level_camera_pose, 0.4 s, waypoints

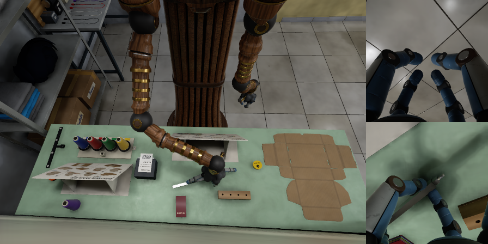R 112 1197 250, 0 100 0, 24 0 -97, 10, tips 0 -15 179, 145 0 158, 0 15 178, -145 0 158. L 502 1551 992, 0 100 0, -100 0 6, 30, tips 0 24 178, 25 0 179, 0 -25 179, -25 0 179. Base. Camera 1975, -4 89 46, 100 5 0
R528799313500600500524500403010t500500500i500500500m500500500r500500500 L626888498500600500400500506030t500500500i500500500m500500500r500500500 B500500500

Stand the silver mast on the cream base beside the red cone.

R528797312500600500524500403000t500512493i486500511m500483491r514500511 Lt500501500
